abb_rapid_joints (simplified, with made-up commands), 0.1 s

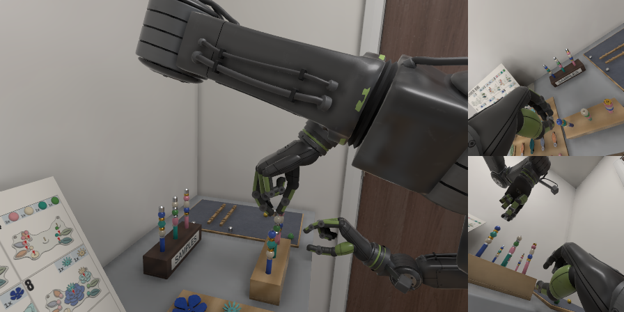R joints 27 17 -69 78 30 36 13, 448 128 59, 41 87 -26, 27 15 95, 15, tips 15 26 125, 15 68 125, 7 43 74, -10 40 66, -22 39 60. L joints 118 50 -117 137 81 -107 151, 347 269 192, -1 1 -100, -35 -94 -1, 4, tips 16 -36 125, 24 -56 125, 6 -55 126, -10 -42 59, -21 -41 54. Torso joints 473. Base. Camera -140 470 404, 95 -23 -21, -23 -97 3
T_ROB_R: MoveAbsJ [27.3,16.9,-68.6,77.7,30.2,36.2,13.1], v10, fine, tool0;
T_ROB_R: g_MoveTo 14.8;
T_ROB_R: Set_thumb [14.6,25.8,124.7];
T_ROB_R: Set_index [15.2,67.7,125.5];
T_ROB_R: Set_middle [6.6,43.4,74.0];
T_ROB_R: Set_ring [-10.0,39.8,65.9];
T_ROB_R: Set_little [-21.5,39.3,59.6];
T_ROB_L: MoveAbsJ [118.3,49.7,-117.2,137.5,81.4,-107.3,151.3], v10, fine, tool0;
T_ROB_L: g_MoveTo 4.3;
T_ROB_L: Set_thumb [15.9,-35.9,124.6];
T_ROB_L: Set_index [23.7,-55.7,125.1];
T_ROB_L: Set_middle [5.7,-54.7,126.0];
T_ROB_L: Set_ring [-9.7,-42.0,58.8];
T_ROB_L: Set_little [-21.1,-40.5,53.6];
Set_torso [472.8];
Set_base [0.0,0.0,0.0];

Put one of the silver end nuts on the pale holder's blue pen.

T_ROB_R: MoveAbsJ [27.2,16.9,-68.6,77.8,30.1,36.1,13.0], v10, fine, tool0;
T_ROB_R: g_MoveTo 14.6;
T_ROB_R: Set_thumb [14.7,25.7,124.7];
T_ROB_R: Set_index [15.1,68.5,126.0];
T_ROB_R: Set_ring [-10.0,39.8,66.0];
T_ROB_R: Set_little [-21.3,39.3,59.7];
T_ROB_L: MoveAbsJ [118.1,49.7,-117.3,137.7,81.3,-107.3,151.5], v10, fine, tool0;
T_ROB_L: g_MoveTo 0.0;
T_ROB_L: Set_thumb [15.3,-41.8,122.8];
T_ROB_L: Set_index [23.7,-52.9,124.4];
T_ROB_L: Set_middle [5.7,-51.3,124.6];
T_ROB_L: Set_ring [-9.9,-41.4,59.3];
T_ROB_L: Set_little [-20.7,-40.5,53.6];
Set_base [-0.1,0.0,0.0];
